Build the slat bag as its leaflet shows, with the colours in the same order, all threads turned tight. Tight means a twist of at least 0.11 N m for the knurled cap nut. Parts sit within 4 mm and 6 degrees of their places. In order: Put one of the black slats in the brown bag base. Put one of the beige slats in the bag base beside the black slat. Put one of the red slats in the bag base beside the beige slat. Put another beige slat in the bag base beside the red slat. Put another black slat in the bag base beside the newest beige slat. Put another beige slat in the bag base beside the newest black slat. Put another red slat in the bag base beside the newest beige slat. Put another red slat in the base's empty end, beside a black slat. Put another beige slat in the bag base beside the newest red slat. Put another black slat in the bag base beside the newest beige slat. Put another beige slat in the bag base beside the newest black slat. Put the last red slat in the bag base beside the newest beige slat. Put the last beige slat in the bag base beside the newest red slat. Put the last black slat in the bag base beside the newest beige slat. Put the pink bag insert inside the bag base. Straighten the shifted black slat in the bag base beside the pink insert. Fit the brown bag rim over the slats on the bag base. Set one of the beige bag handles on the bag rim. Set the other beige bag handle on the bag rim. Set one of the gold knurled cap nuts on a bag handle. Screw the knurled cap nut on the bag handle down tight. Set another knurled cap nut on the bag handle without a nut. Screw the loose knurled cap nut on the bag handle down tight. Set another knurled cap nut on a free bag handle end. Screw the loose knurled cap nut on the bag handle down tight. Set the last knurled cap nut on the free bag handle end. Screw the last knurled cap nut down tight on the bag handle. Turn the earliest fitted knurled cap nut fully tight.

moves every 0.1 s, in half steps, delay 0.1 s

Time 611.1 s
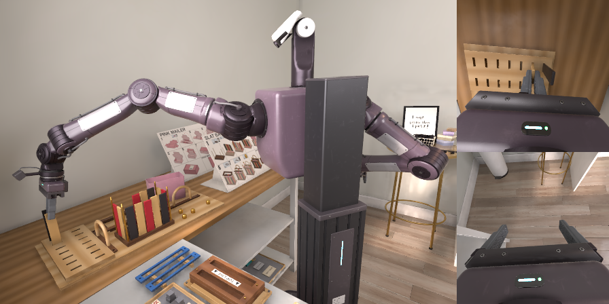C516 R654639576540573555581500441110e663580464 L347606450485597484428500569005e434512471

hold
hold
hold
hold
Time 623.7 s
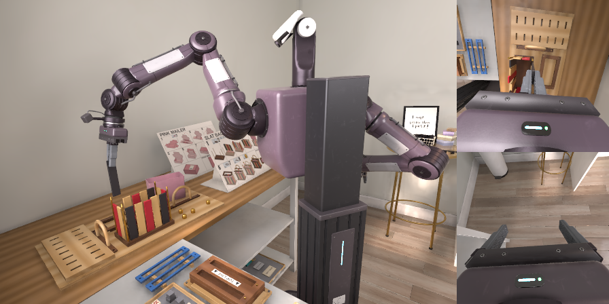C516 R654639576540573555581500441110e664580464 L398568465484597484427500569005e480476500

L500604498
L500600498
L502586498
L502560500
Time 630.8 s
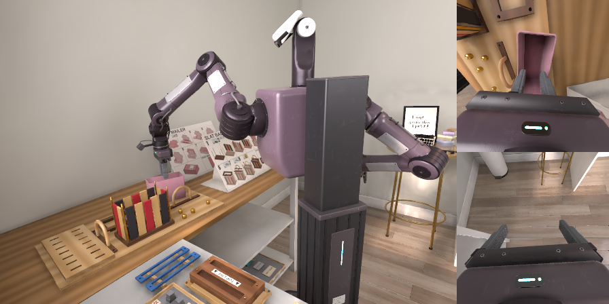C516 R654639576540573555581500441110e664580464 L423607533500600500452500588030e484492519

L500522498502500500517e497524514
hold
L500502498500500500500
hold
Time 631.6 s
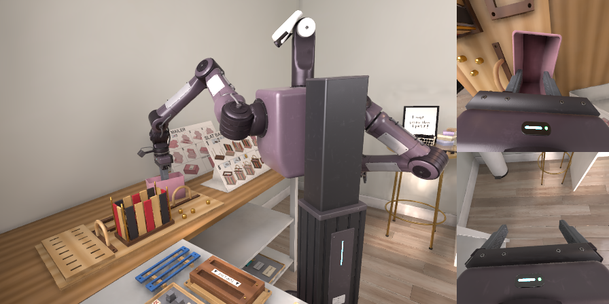C516 R654639576540573555581500441110e664580464 L423612533500600500452500588044e483497521

L500484498
L500468498
L500444496500496500500
L498424492500492500500
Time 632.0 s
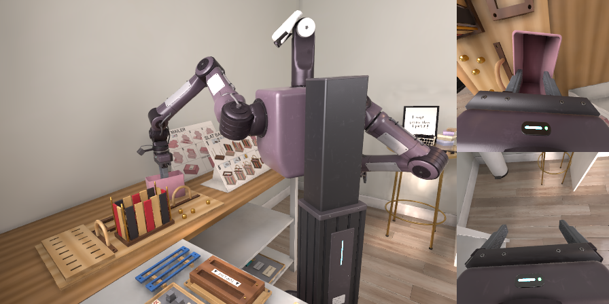C516 R654639576540573555581500441110e664580464 L423609533500600500452500588044e484495520

L489404484500488500500
L483392473500486500500
L470394459500486500500
L460404445500486500500
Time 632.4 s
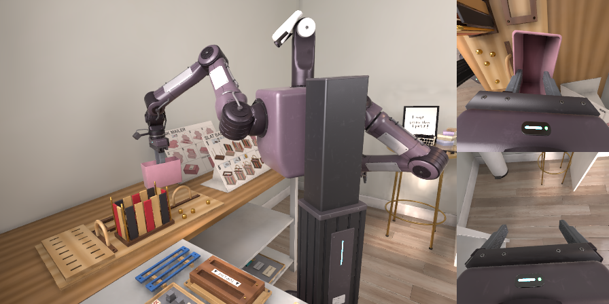C516 R654639576540573555581500441110e664580464 L421589530500600500445500583044e488484514

L449422430500486498500
L441438416500486498500
L433460408500484500500
L432476406500484500500
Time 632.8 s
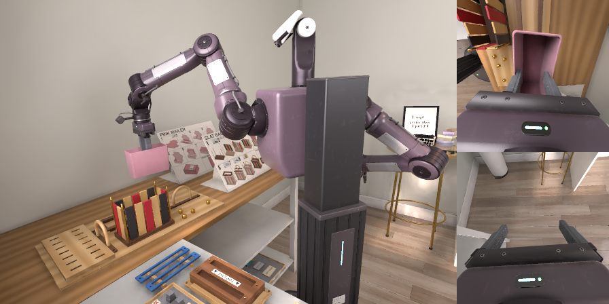C516 R654639576540573555581500441110e664580464 L410572515500600500436500577044e484477504

L439490414500488500500
L447498426500490500500
L462502445
L475504463500496502500
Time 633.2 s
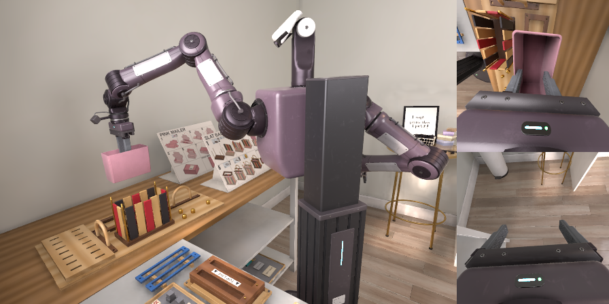C516 R654639576540573555581500441110e664580464 L396569497501600500429500570044e472477496

L487504480
L498504492
L502502496
hold
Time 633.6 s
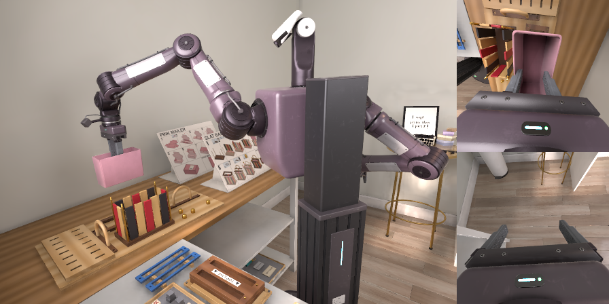C516 R654639576540573555581500441110e664580464 L392570492500600501427500569044e468478494

hold
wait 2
L502496500
L504496500
hold
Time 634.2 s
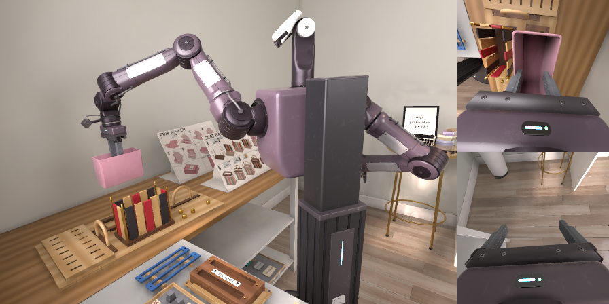C516 R654639576540573555581500441110e664580464 L393570492500600500427500569044e468478494

hold
hold
L512498490
L525498477
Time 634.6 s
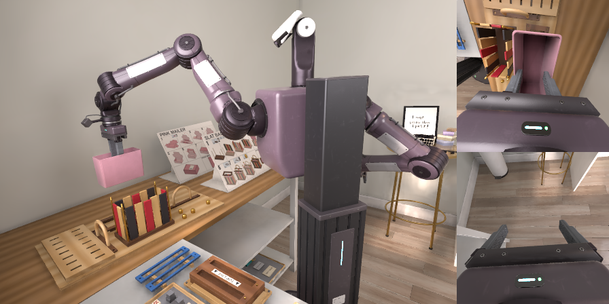C516 R654639576540573555581500441110e664580464 L393570492500600500427500569044e469478495

L541496462
L556496448
L568496435500502500500
L573498431
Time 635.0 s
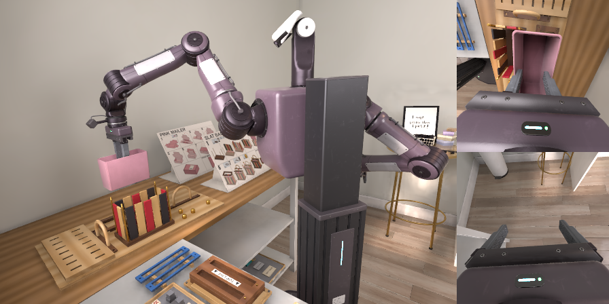C516 R654639576540573555581500441110e664580464 L403570482500600501428499569044e475476497

L566502440e534492509
L552508452
L533518469
L515526483
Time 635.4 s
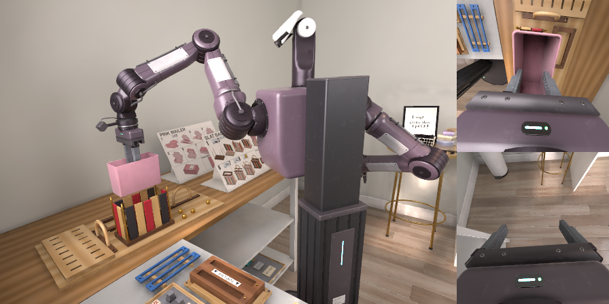C516 R654639576540573555581500441110e664580464 L416571471500600501428499569044e482475499

L506530492
L502526496
L502514498
L500504498
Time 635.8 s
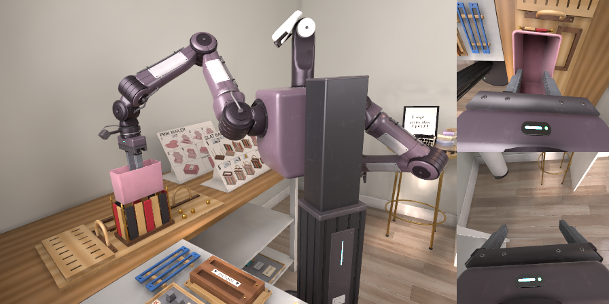C516 R654639576540573555581500441110e664580464 L417577470500600500428500570044e480477501

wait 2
L502498498
hold
L502500498
L500506498
L500510498
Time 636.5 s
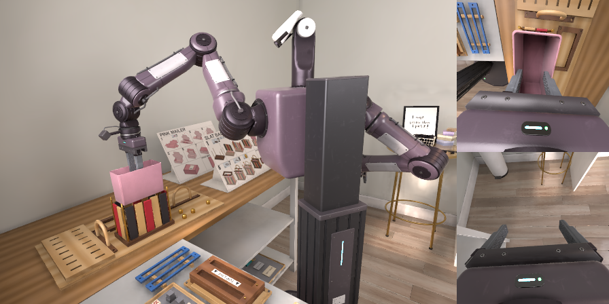C516 R654639576540573555581500441110e664580464 L417578469500600500428500569044e480477501

L500510498
L502510500
L502508500
hold
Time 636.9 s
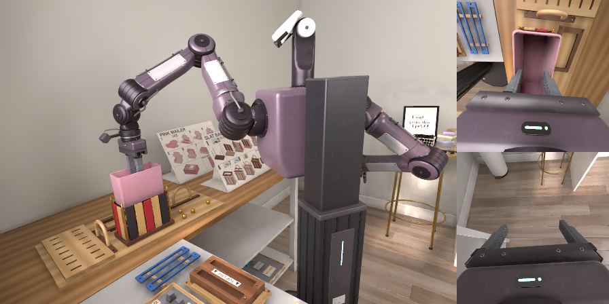C516 R654639576540573555581500441110e664580464 L417580469500600500428500569044e478478502

hold
hold
hold
L500512498
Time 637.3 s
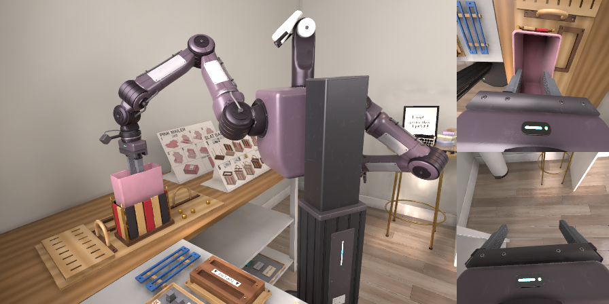C516 R654639576540573555581500441110e664580464 L417581470500600500428500569044e478478502

L500530498
L502552498
L500566498
L500572498
